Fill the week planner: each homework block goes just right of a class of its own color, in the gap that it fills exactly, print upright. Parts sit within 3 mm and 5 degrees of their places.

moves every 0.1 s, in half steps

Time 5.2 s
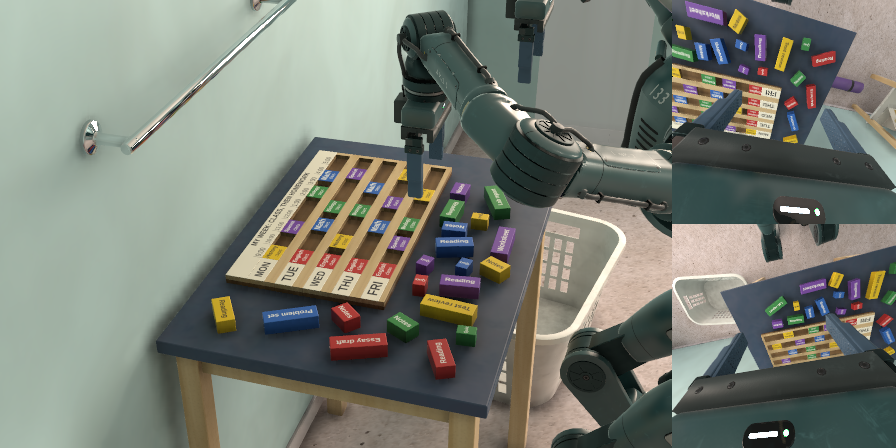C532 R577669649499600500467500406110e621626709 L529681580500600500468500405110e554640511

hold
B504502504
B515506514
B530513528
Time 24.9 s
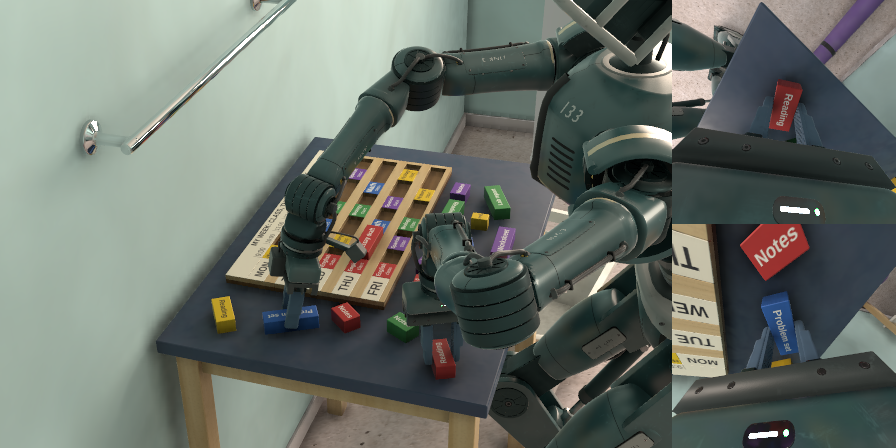C532 R473742577480598497516500401030e529667636 L532743549500600500401500488030e539665478

hold
hold
hold
R500486500 L500486500
R500460500 L498460500
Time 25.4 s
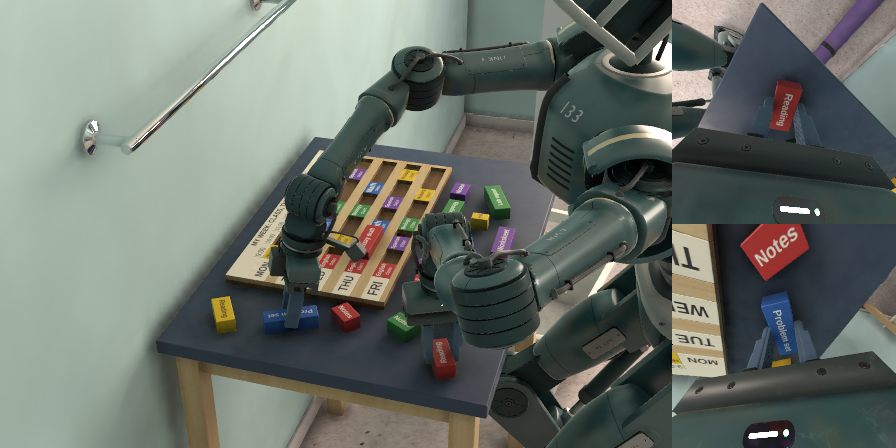C532 R473741577480598497516500401029e529667636 L532742549500600500401500488029e539665478

R501444506500504500500 L496444503
R502446512500512500500 L491446505
R505462534500530500500 L473460512
R507478564500552500500 L449476524
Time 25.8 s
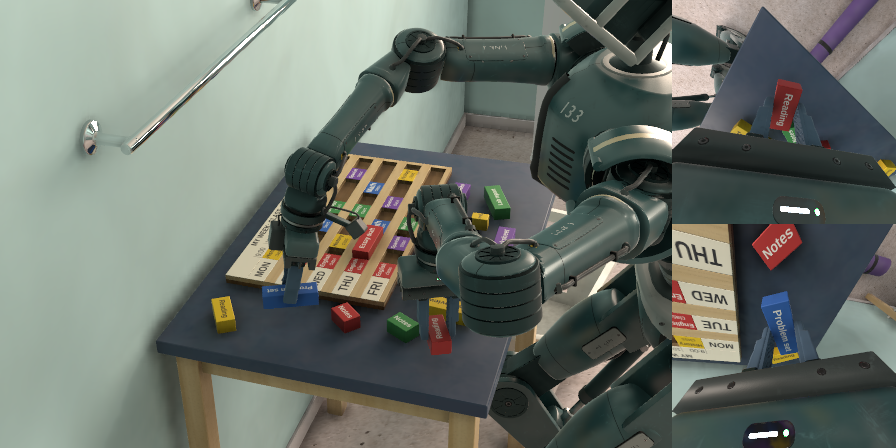C532 R474731579479598498509500400029e529659640 L531732550500600500401500488029e539660478

R512490595500568500500 L426488535e463484540
R515496615500576498500e506462572 L411496541e455486553
R518496621500576498500 L405496544
R518496623502578500500 L401496545500502502500
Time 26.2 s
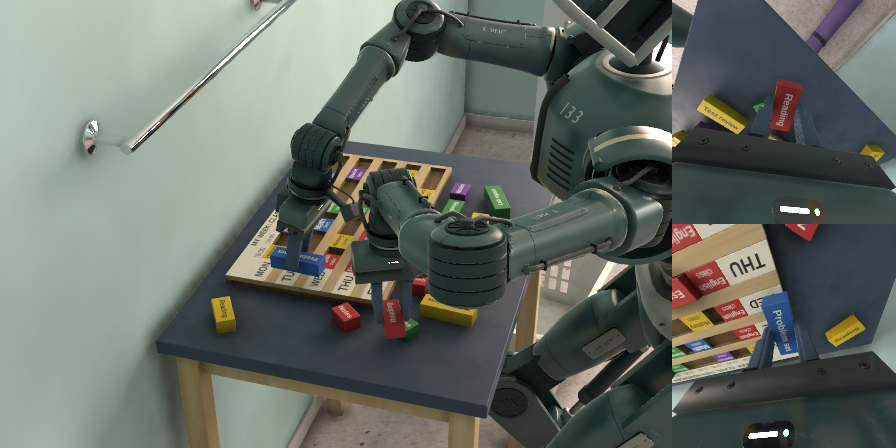C532 R477729600481598508460499408029e530652655 L514729557500600500401500488029e531658488

R518498623502576500500 L401498545
R516498623502578498500 L401498545
R515498617500576498500 L407498542e467502563
R515498607500572500500 L415496539e471502563
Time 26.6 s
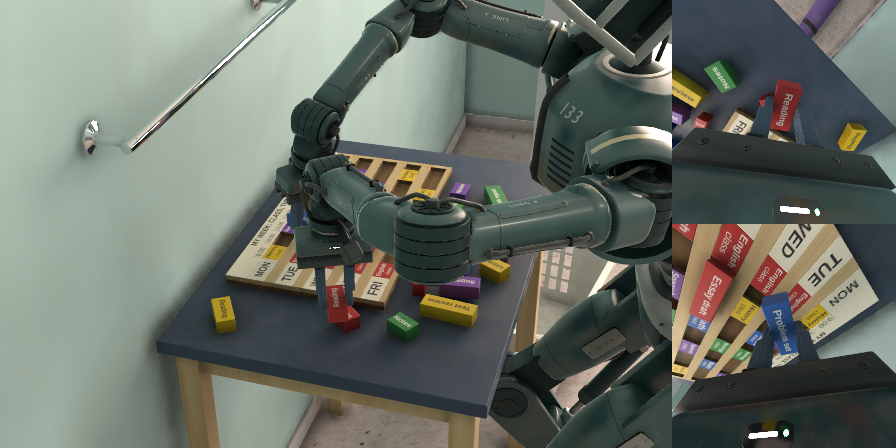C532 R480728626488598517417500444029e534648671 L494728567500600500401500489029e522659502

R513498589502564500500 L430498532e477504554
R510498567502552500500 L447500524e484504543
R504498542500534500500 L464500513
R503498522500518500500 L481498507
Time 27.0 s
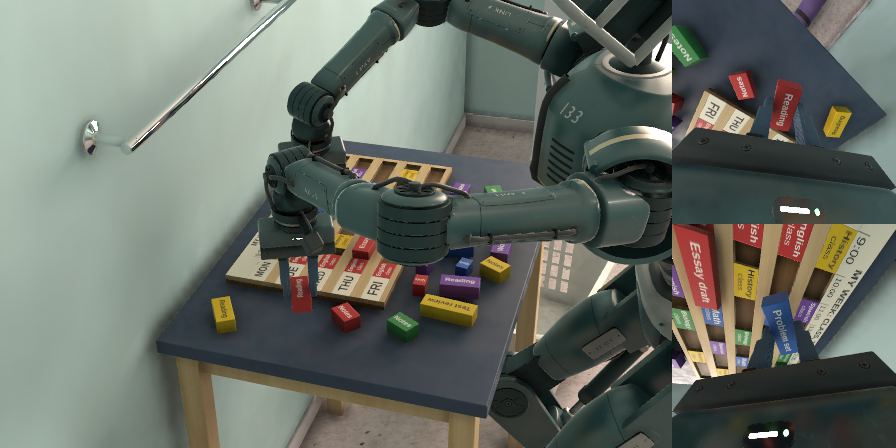C532 R483728644497598520401500486029e538647678 L479728573500600500401500489029e519660511

R501500508
R500500502
R500500500500500500500 L500500500
hold
L500500500500502500500
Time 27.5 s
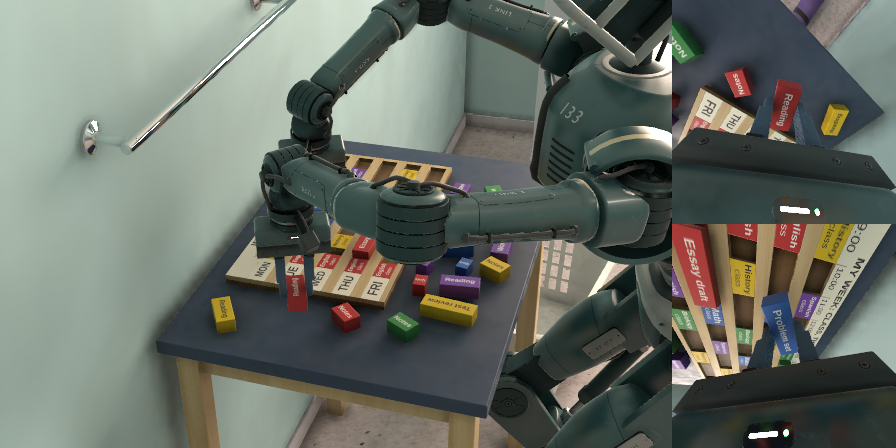C532 R483728645498598520401500490029e538647679 L478728574500600500401500489029e518660512

hold
hold
B500500496
B500500485
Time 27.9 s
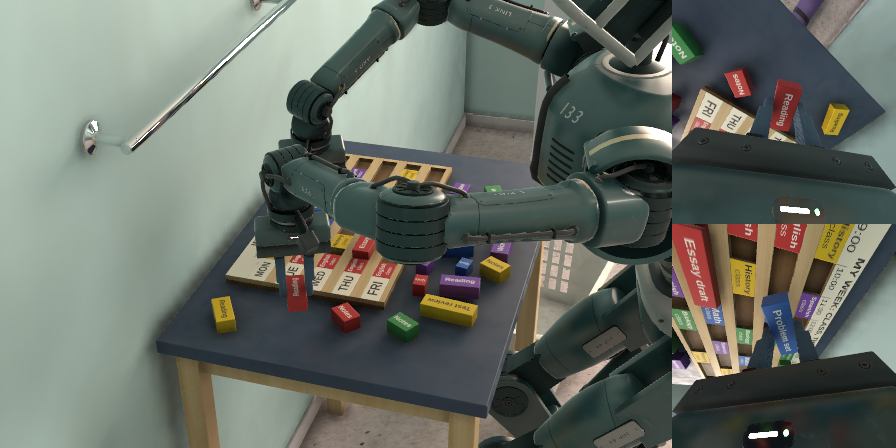C532 R483728646498598520401500490029e538647679 L478728574500600500400500490029e518660512

B501500470
B501501454
B501501443
B502501434
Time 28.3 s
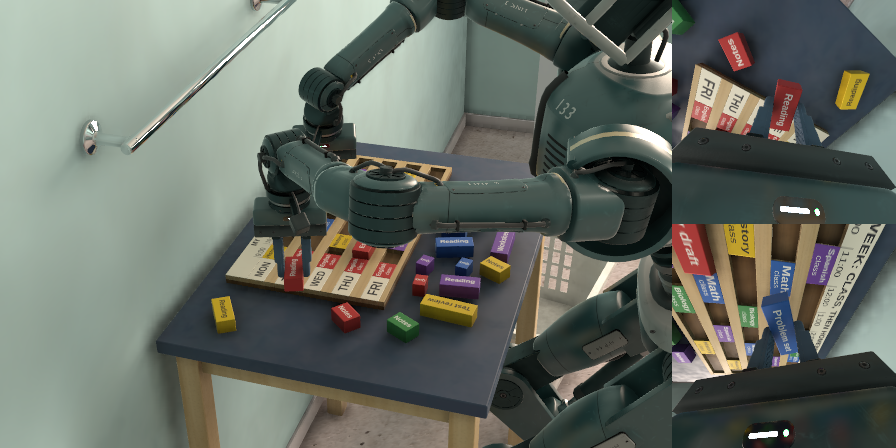C532 R491728661500598521400500502029e549647687 L477728590500600500400500503029e509660524

B502501429
B502501428
R500498500 B501501432
B501501440
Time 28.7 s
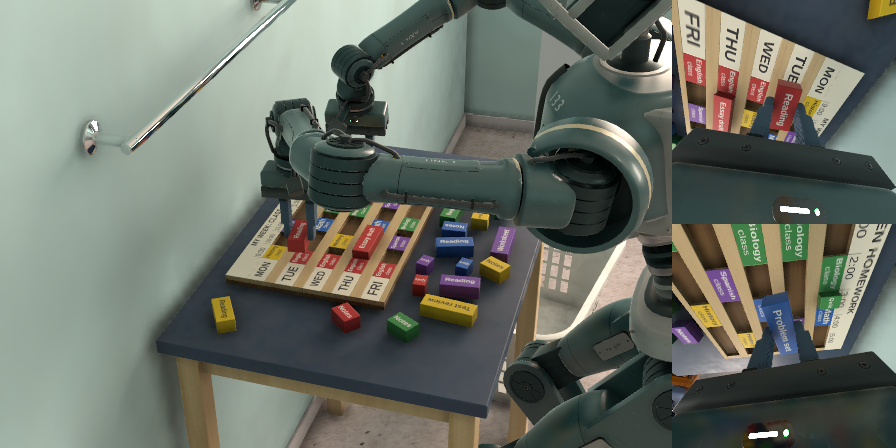C532 R508728684504598520403500523029e570647698 L479728618500600500403500523029e497660547

B501501452
B501501465
B501500481
hold
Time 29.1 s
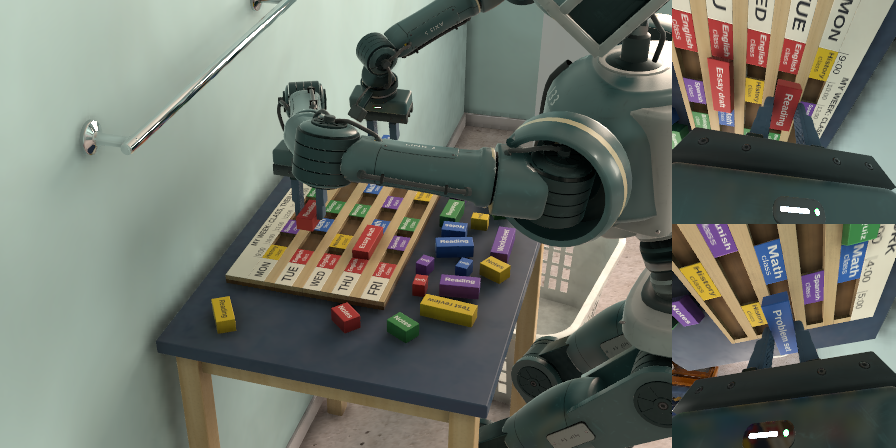C532 R518728695507598519406500534029e582647702 L483728633500600500406500534029e492660560

hold
hold
hold
hold
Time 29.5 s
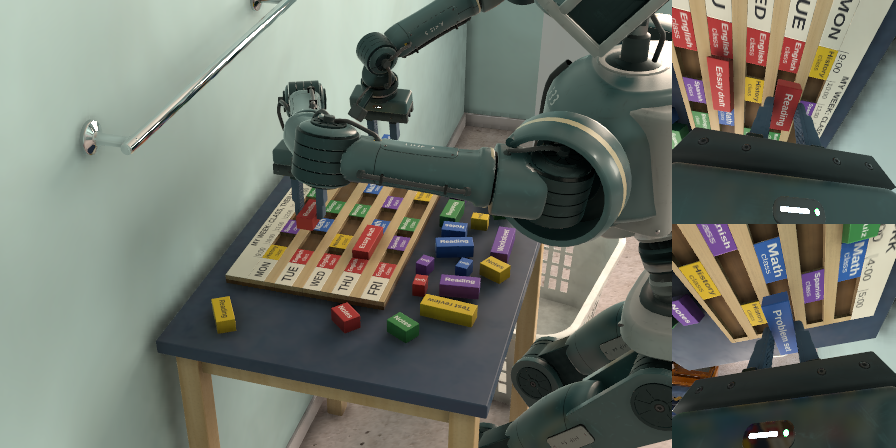C532 R518728695507598519406500534029e582647702 L483728633500600500406500534029e492660559

R500522498 L500508500
R498542498 L500518498
R498540498 L500530498
R498524498 L500534498
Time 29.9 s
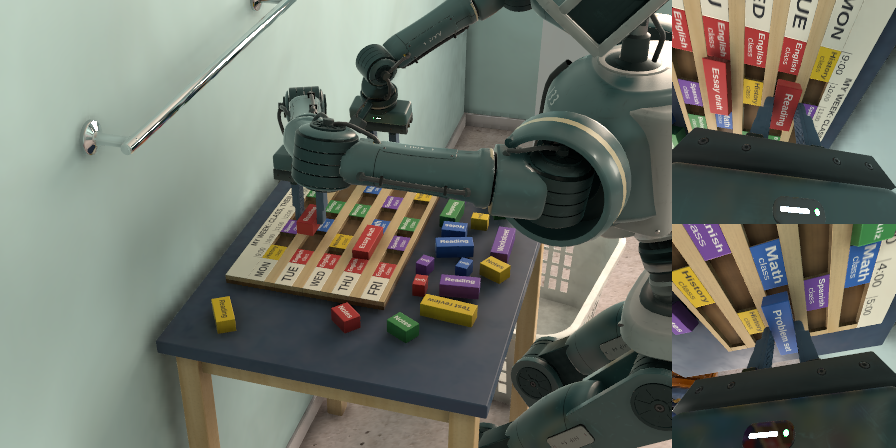C532 R518734695507598519406500534029e580650701 L483731632500600500406500534029e492662559

R500510498 L500530498
R500504500 L500522498
L500512500500498500500
hold
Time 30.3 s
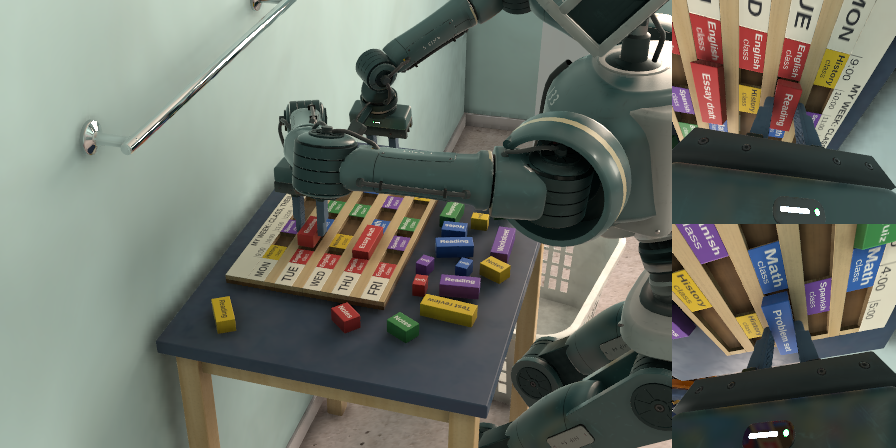C532 R518736695507598519406500534029e580651701 L483736632500600500406500534029e492664560

hold
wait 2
R500500500 L500502500500502500500
R498504500 L500504500
R498510500 L500510500
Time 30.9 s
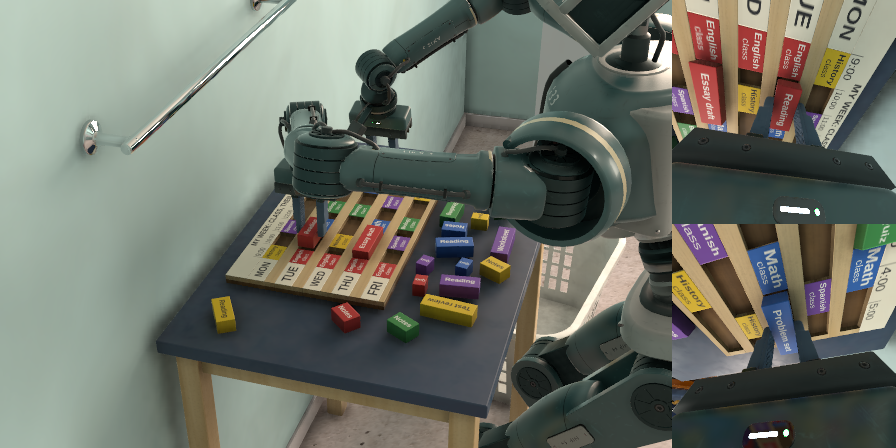C532 R517736695507598519406500534029e580651701 L483737632500600500406500534029e492665560

R500514500 L500514500
R500514500 L500516500
R500514500 L500518500
R500512500500500500500
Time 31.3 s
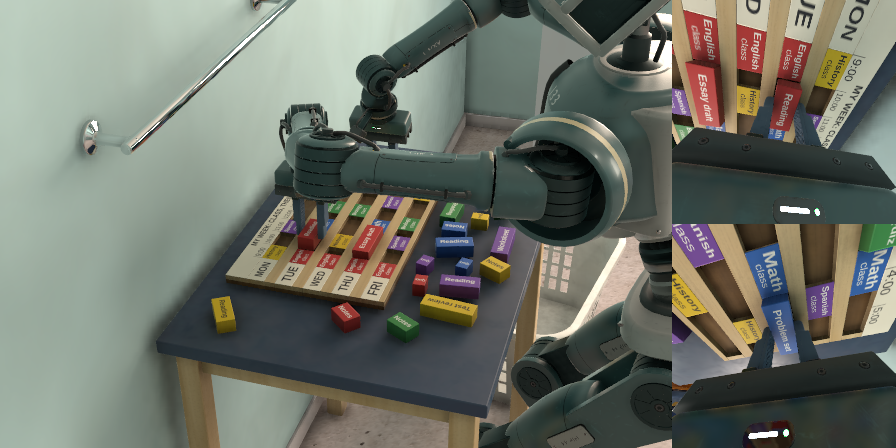C532 R517739695506598520406499533029e579653701 L483738632499600500406499534029e492665560

hold
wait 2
L500506500
L500496500
L500494500
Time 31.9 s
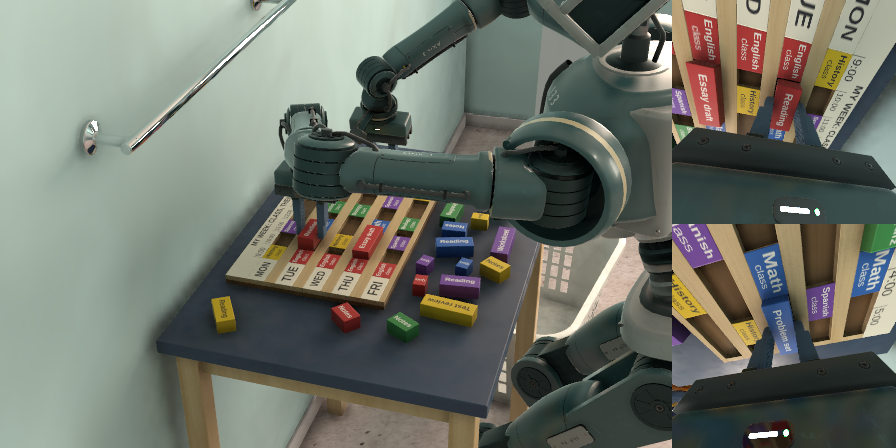C532 R517739695506598520406499533029e579653701 L483738632500600500406500534029e492665560

hold
L500504498
L498510498
L500514498
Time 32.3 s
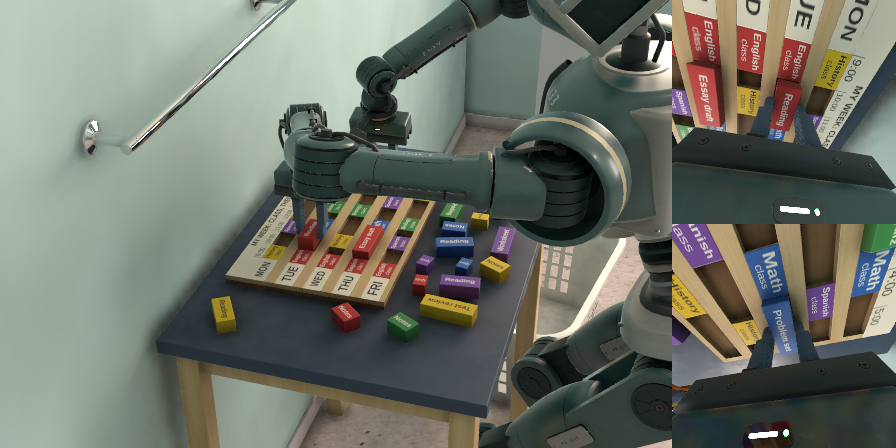C532 R517739695506598520406499533029e579653701 L483738632500600500406500534029e492665560

L498516500
L498516500e500504502
Le500498502
L498500500502500500500
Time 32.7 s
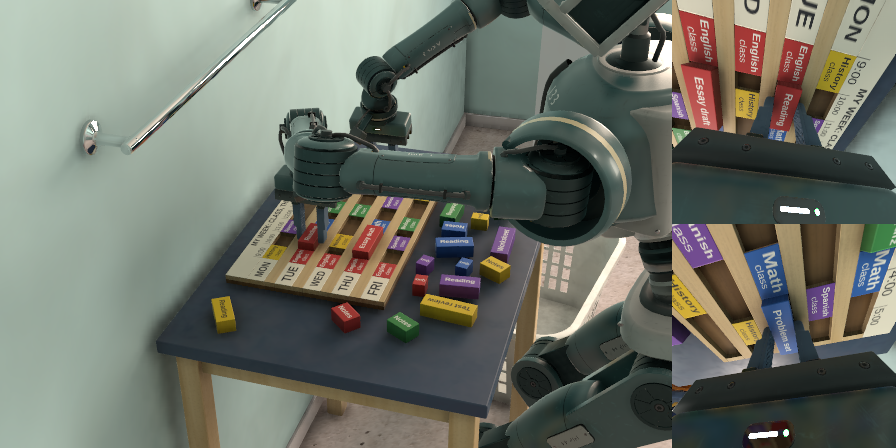C532 R517739695506598520406499533029e579653701 L483740632500600500406500534029e492666560

hold
hold
R500500500500500500513 L498502500500500500510
L498502500500500500508
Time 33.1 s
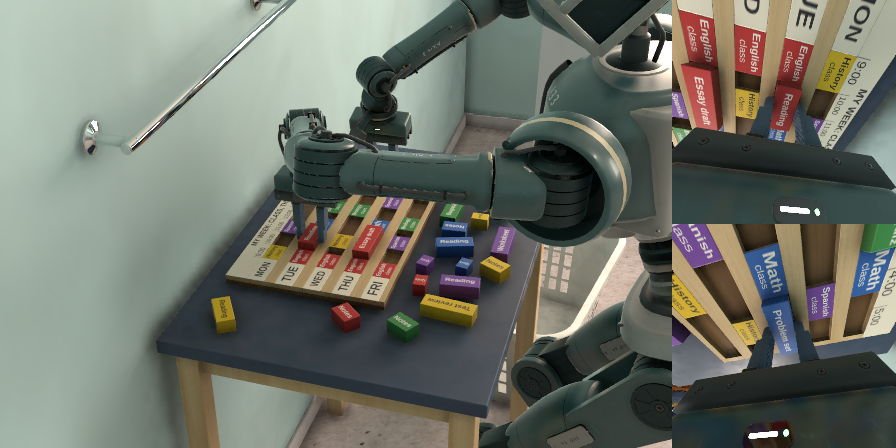C532 R517739695506598520406499533029e579653701 L483740632501600500406501533030e492666560

hold
hold
R500498500 L502496502
R500484500 L500482500
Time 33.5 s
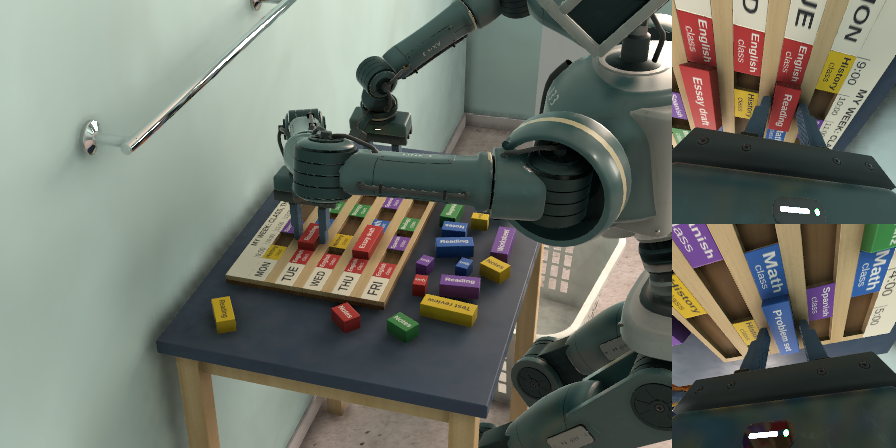C532 R517739695506598520406499533042e579653701 L483740632501600500406501533037e492666560

R500466500 L502466500
R503458495 L505456495
R510460486498500500500 L516458488
R527472464494502501500 L540470468500498500500e499470464
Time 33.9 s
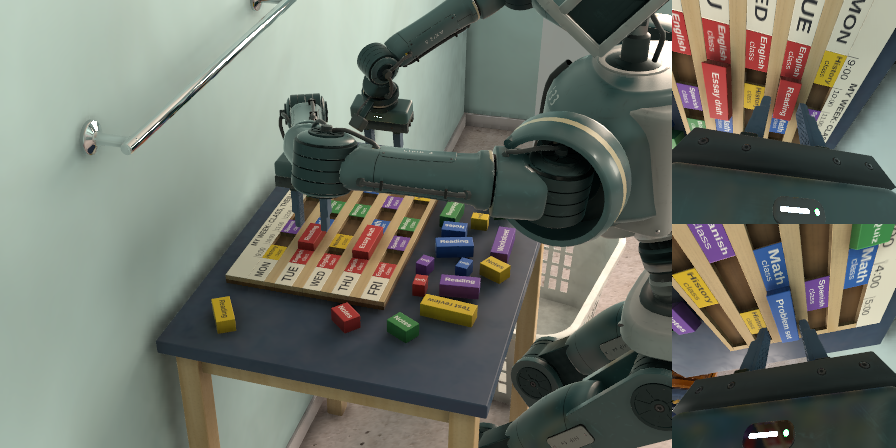C532 R518733694506598520406499533042e582649702 L484733631500600500406500533037e492662558

R544484441492502503500 L565484448
R558494425488502504500e526474510 L585494433500498500500
R562498414486504504500 L596498425498498500500
R566500412486504502500 L602500421498496498500
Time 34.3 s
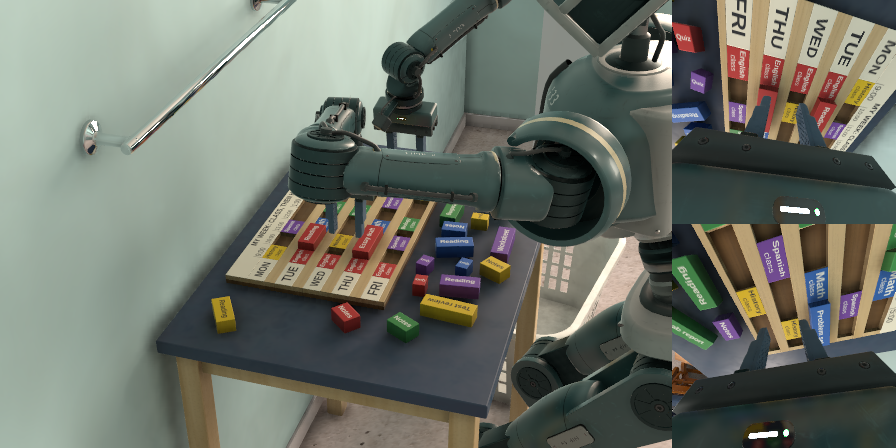C532 R528729681504599513406499535042e587643704 L498730620500600501405500532037e492658545

R566500414488502502500 L600502421
R561504418488502504500 L594506426500498498500e505498453
R552510428488502504500 L582512436500498500500e506498469
R542518443490502501500 L564518450
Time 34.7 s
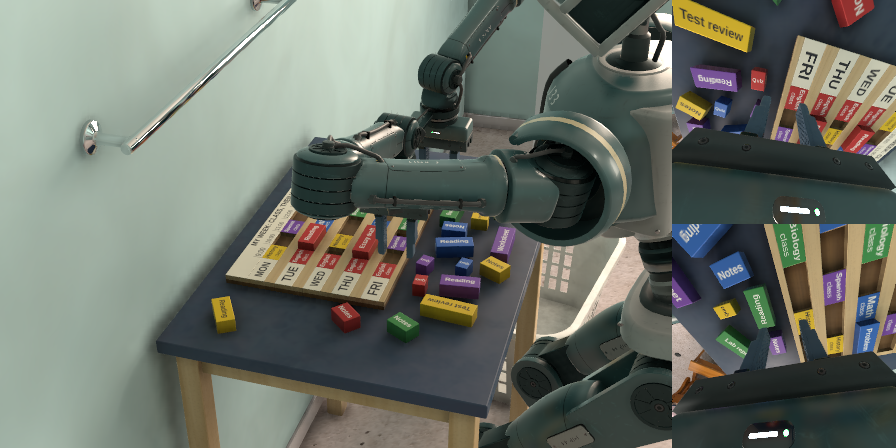C532 R542731661501600503407499537042e590642705 L521731602500600501405499530037e493658535

R530522459492502501500 L545522463498498498500
R519520475 L527520478
R508516489 L515516490
hold
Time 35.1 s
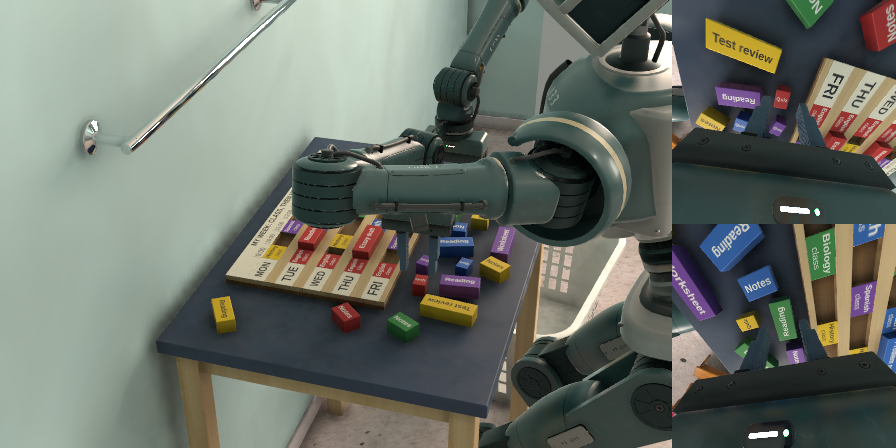C532 R547735655500600500407500538042e589644705 L527735597500600500404500529037e493660534

hold
R500500500
hold
hold
R498510500 L500510502500498500500
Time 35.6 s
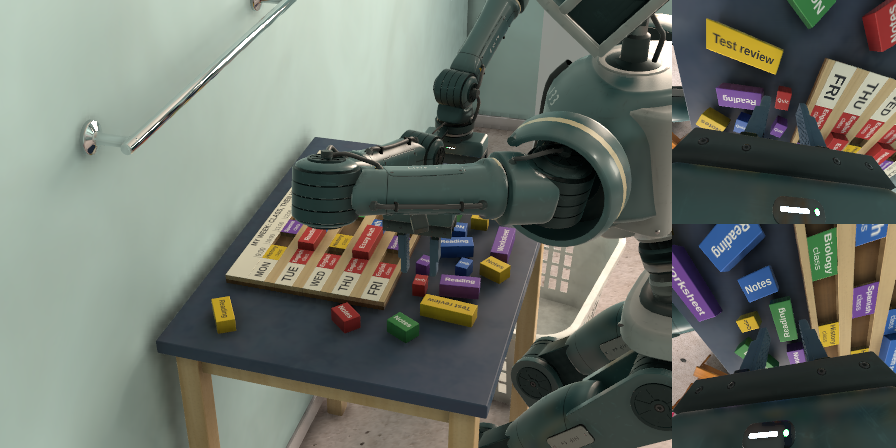C532 R547735655500600500407500538042e589644705 L527735597500600500404500529037e493660534

R498520500 L503520504
R498528500e490510497 L500528502
R500530500e490510497 L500530500
R500524500e492510499 L500524500
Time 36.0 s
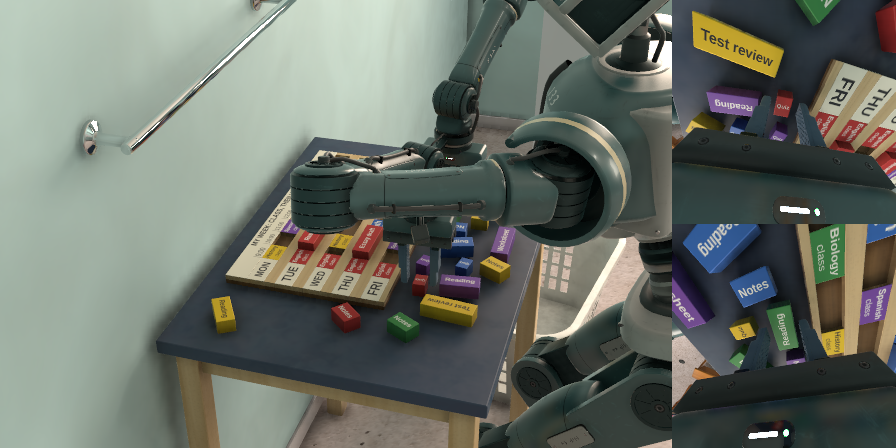C532 R547741655500600500407500538042e586646705 L528741597500600500404500528037e492663535

R500514500e496506501 L500516500
hold
R500502500
hold
hold
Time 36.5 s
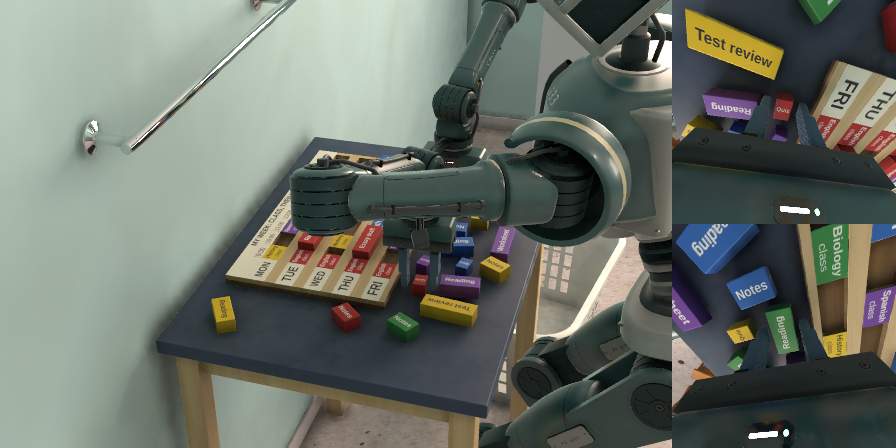C532 R546742655500600500407500538042e586647705 L528742597500600500404500528037e492664536

R500500500500500500475 L500500500500500500475
hold
hold
hold
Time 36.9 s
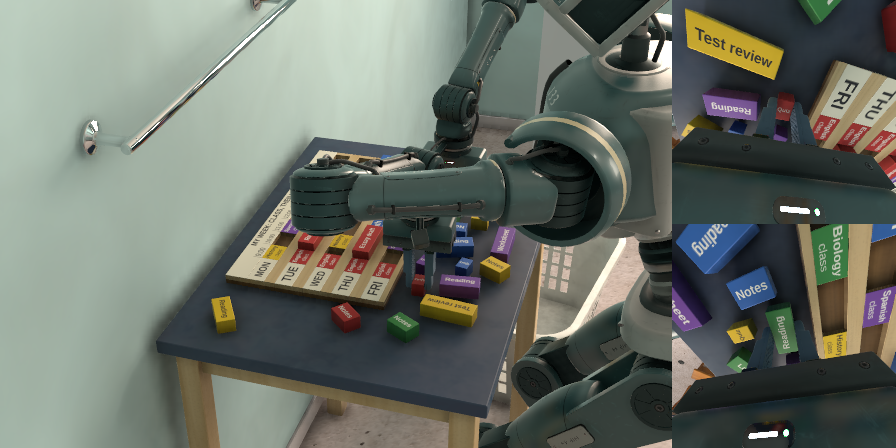C532 R546742655500600500407500538029e586647705 L528742597500600500404500528020e492664536

hold
hold
R500486500 L500486500
R500460502 L500460500
R500444502500506500500 L500444502500502500500
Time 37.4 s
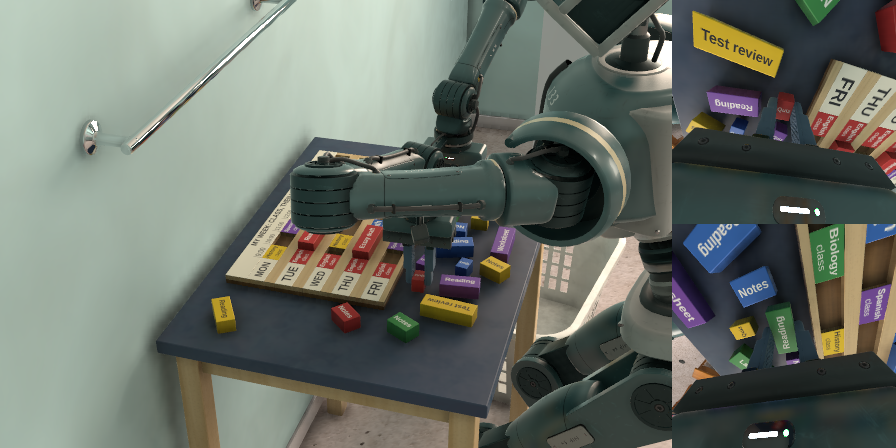C532 R546739655500600500407500538029e587645705 L527739597500600500404500528020e492662535

R498448500500514500500 L498446502500508500500
R496466499500532500500 L489462508500520500500
R492480501500558500500e501480492 L478480515500534500500e505482503
R486492504500576498500e494482487 L469492523500544500500
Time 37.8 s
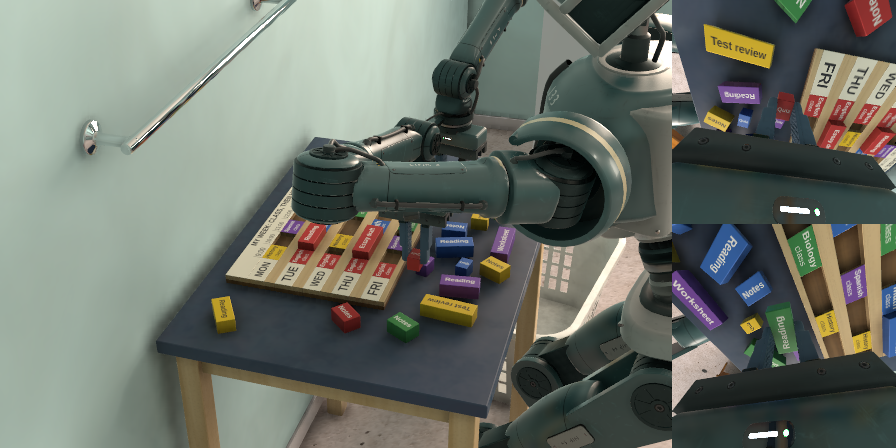C532 R546730655500600500419500559029e590640705 L525730599500600500409500542020e493657534

R484498502500584498500e490488487 L464498528500548502500
R484500502502586500500 L460500530500550502500
R484500502502586500500 L460500530500550500500
R482500503502586500500 L460500530502550500500
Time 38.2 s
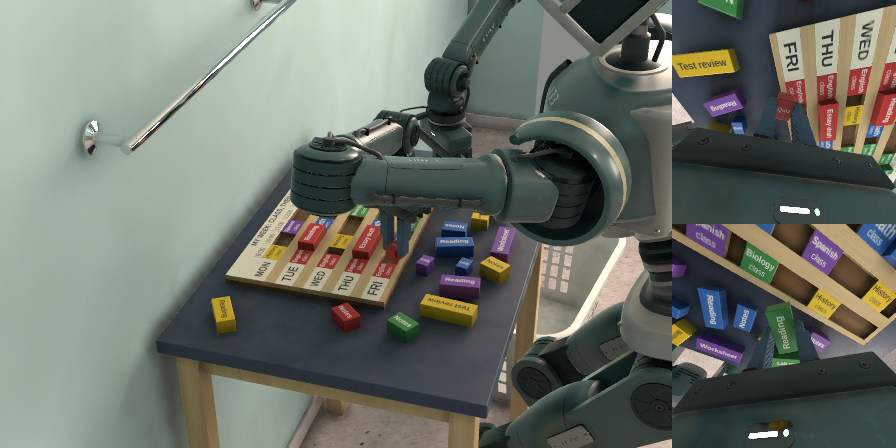C532 R543730656500600500462500592029e588638702 L518730604500600500427500568020e492657537

R484500502500588500500 L460500530502552500500
R484500502500586500500e491484483 L460500530500552502500
R484500502500586500500 L460500530500552502500
R484500502502584500500 L460500528500550500500
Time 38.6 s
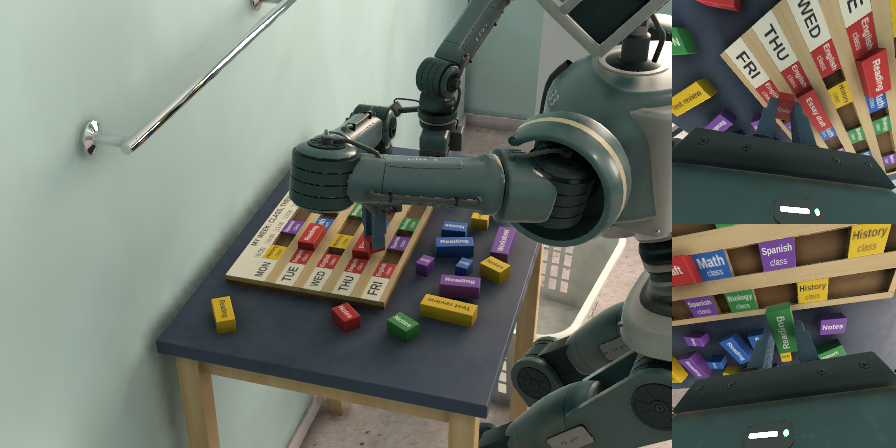C532 R539730656500600500532500595029e586635699 L509730612500600500462500592020e492658541

R484500502502586500500 L460500528500550500500e499498520
R484500502502586498500 L460500530500550500500
R482500503500586500500e491502495 L460500530502550502500
R484500502500586500500e492506499 L464504528502550502500
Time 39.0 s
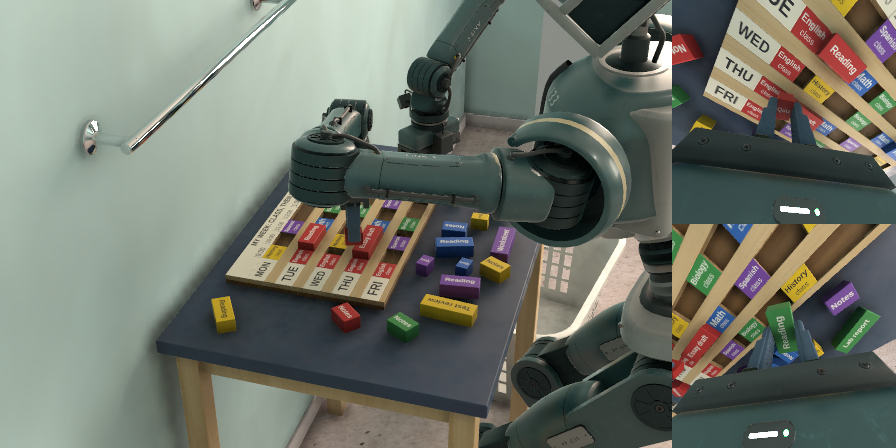C532 R535730657500600500582500557029e584634696 L500730618500600500497500600020e492659545

R484500504500586500500e493500495 L466510527500548502500
R486504502500584500500e492508497 L471516522500540500500
R484508502502584500500e490512497 L478524515500534500500
R488516502500570498500e487508492 L485524510500522500500
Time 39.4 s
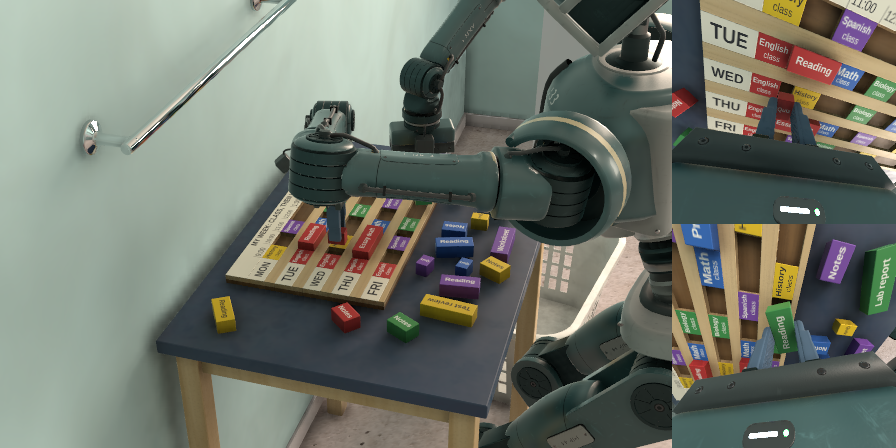C532 R532731657500600500600500505029e582635696 L494732622500600500525500597020e491661550

R492522501500556500500e486504488 L493520505500512500500
R494524501500538500500 L496512503
R498518500500520500500 L500506500500502502500
R500512500500510500500
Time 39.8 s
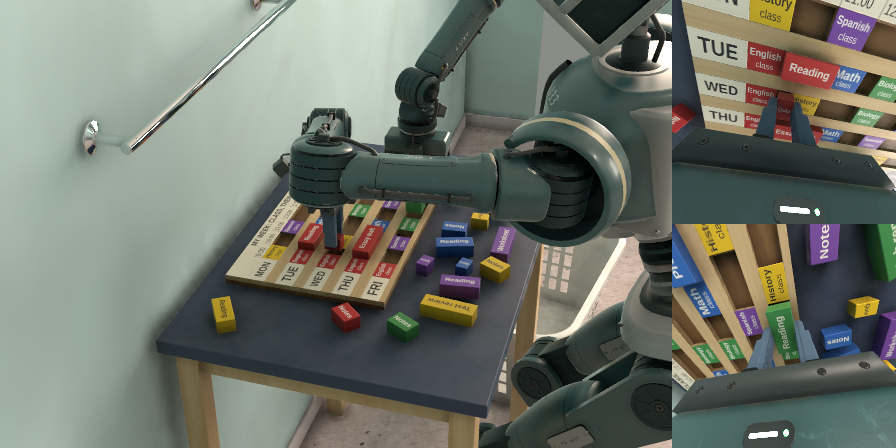C532 R530735657500600500595500469029e579636694 L493736623500600500533500594020e491663551

hold
hold
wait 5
R498500500 L500502500
R498502500500500502500 L500506498
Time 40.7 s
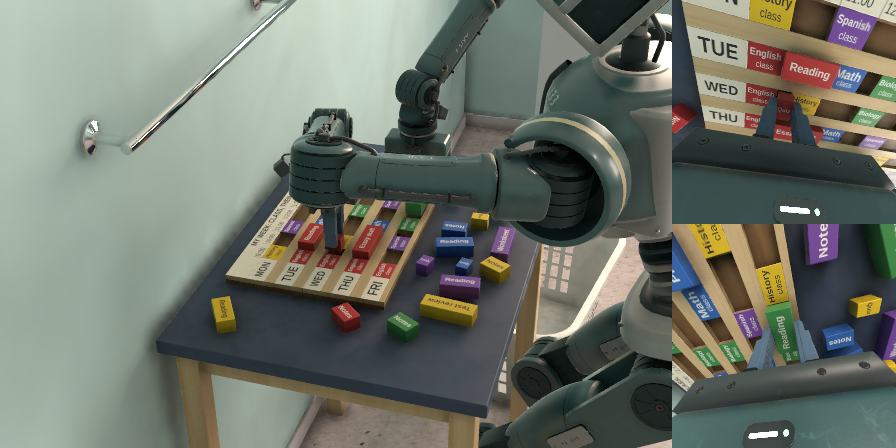C532 R530736658500600500594500467029e579637693 L493736623499600500533500594020e491663551

R498508498 L502510498500498498500
R500514498 L502514498
R500516500 L500516500500500500500
R500514500 L500516500
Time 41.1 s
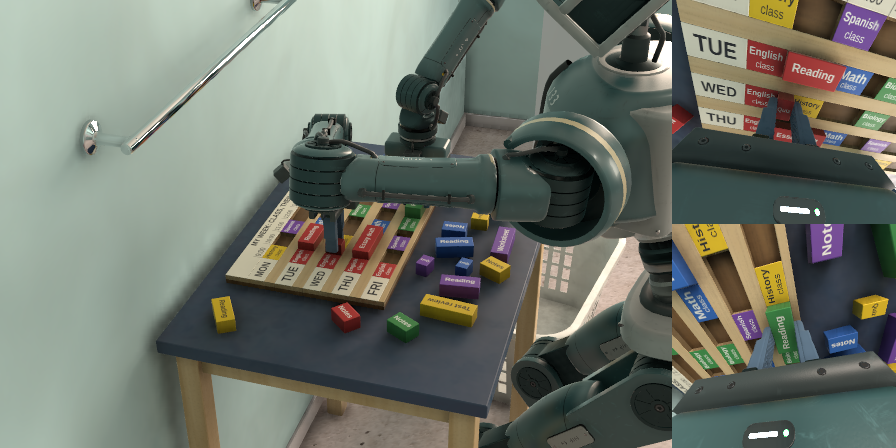C532 R530738657499600500594501467029e578638693 L493739623500600500533500595020e491664551

R500508500
hold
hold
R500502500500500500513 L500502500500500500522
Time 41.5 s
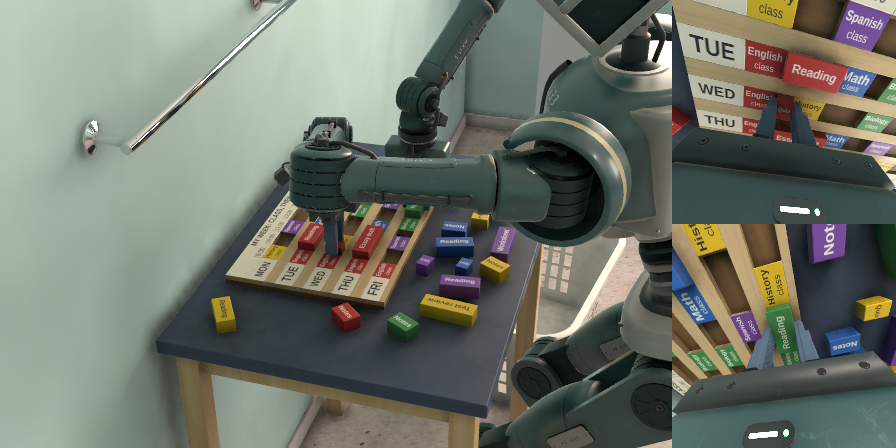C532 R530739657499600500594501467029e577638693 L493740623500600500533500594020e491665551

hold
hold
hold
hold
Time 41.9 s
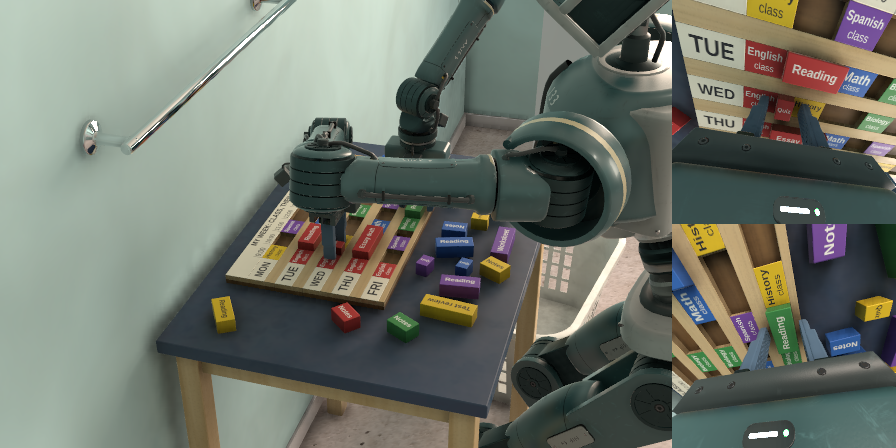C532 R530740657499600500594501467042e577638693 L493740623500600500533500594042e491665551

hold
R500490500 L500490500
R500474500 L500474500
R502460500500494500500 L500460498500502500500
R503458495500486500500 L501456490500506500500
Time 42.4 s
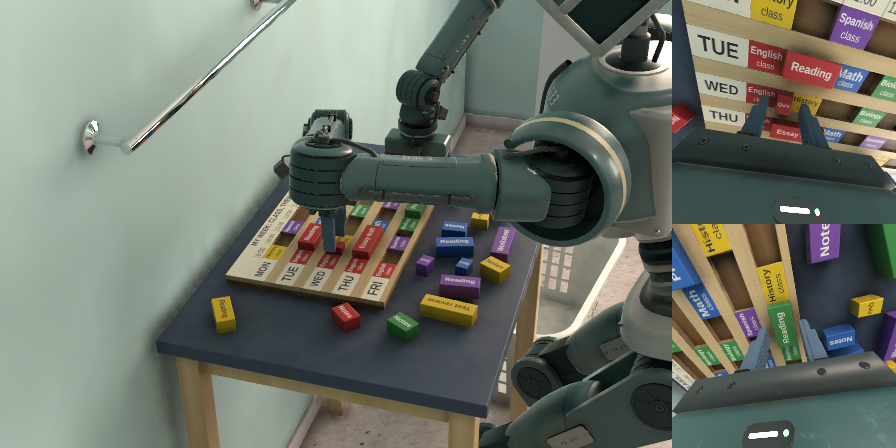C532 R530735657499600500595501468042e579636694 L493735623500600500533500594042e491663550

R506468485500466500500 L502464471500516500500
R514482470500440500500 L504478445500528500500
R520492459500422500500 L505492422500538500500e507488420
R523496450500414500500 L507498408500540500500
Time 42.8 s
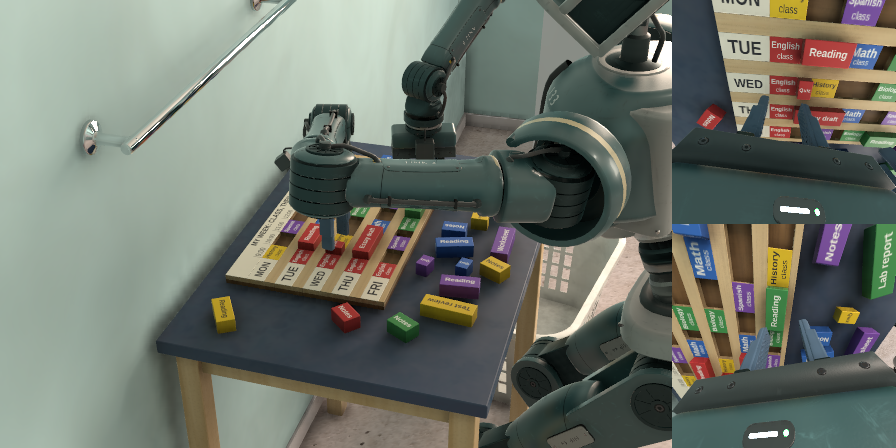C532 R533730652499600500600501507042e580635694 L494730612499600500551500586042e492660539

R524500446500410500500 L510498400500542498500
R526500444500410500500 L509500396500542498500
R526500444498412500500 L508504402500540500500
R526500444498410498500 L509508410498540500500
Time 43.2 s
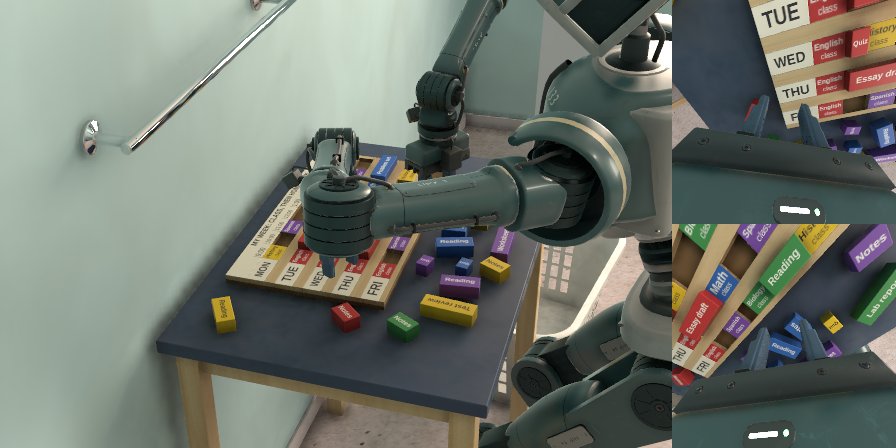C532 R538730640500600500574501567042e577637692 L496730591500600501574500567042e498661516

R525502448500412500500e479506479 L507514426498536500500
R523508452500416500500e476506477 L504520443500528500500
R519514461500426500500 L503522463500518498500
R514520470498442500500 L501518482500510498500
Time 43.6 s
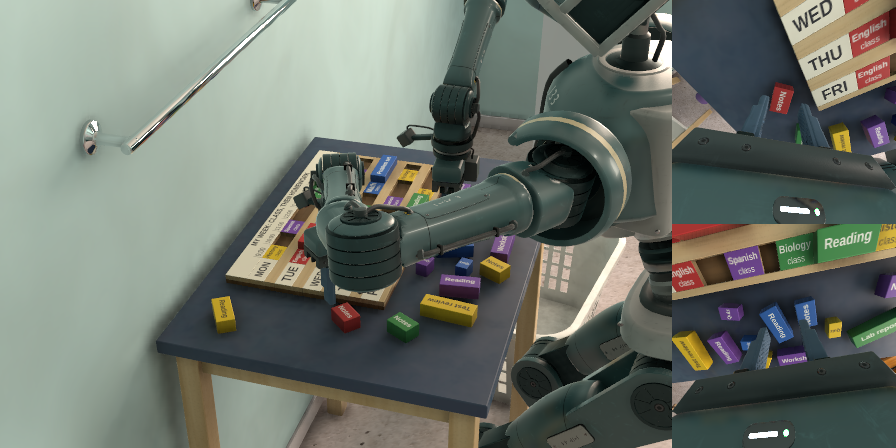C532 R543732629500600500522500597042e572639687 L497734578500600501587500550042e504664504

R509520480498460500500 L501512492
R506516489500478500500
R501510496
R500504500500498500500
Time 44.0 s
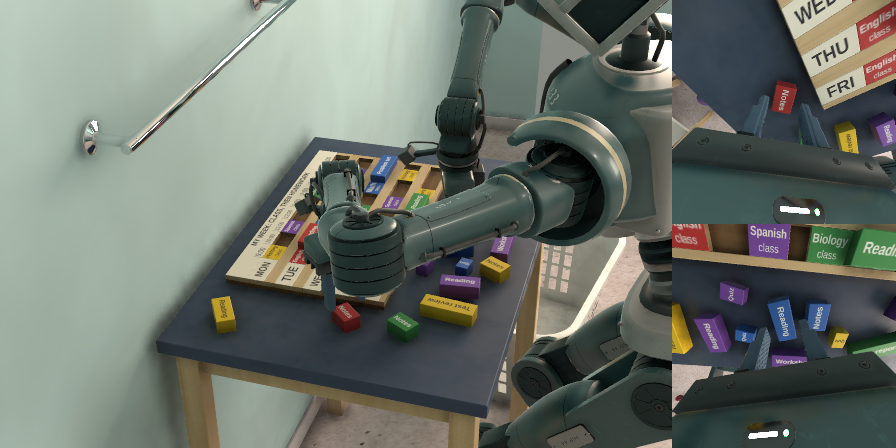C532 R545735626500600500502500600042e570642686 L497735577500600501588499548042e505665504

hold
hold
hold
R500510498 L500510500
R498520498 L500520500
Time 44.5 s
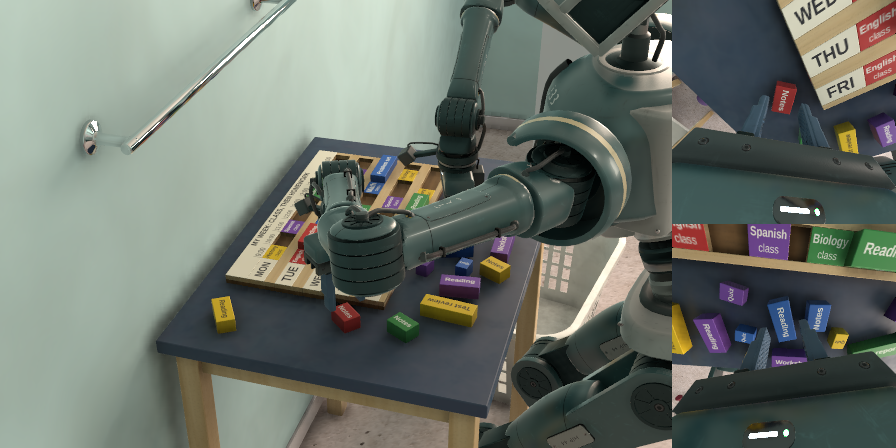C532 R544736626500600500502500600042e569642685 L497736577500600501587499548042e504665504

R498528500 L500528500498498500500
R498528500 L500528500
R500524500 L500524500
R500516500 L502516500
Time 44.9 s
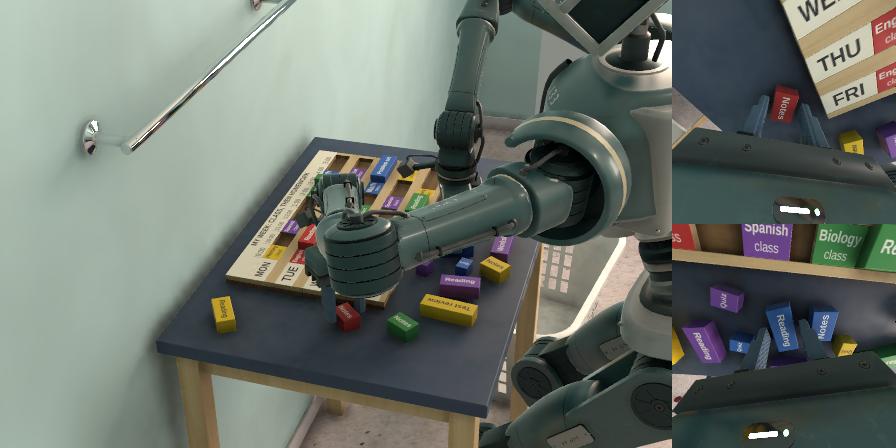C532 R544741626500600500502500600042e567646685 L497742577500600500587500549042e503667505

hold
R500502500 L500502500
hold
hold
R500500500500500500475 L500500500500500500475
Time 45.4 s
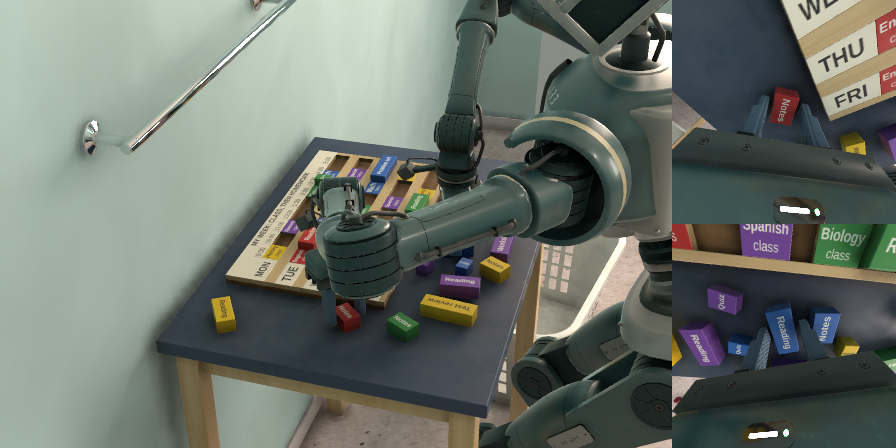C532 R544742626500600500502500600042e567646684 L497743577500600500587500549042e503667505

hold
hold
hold
hold
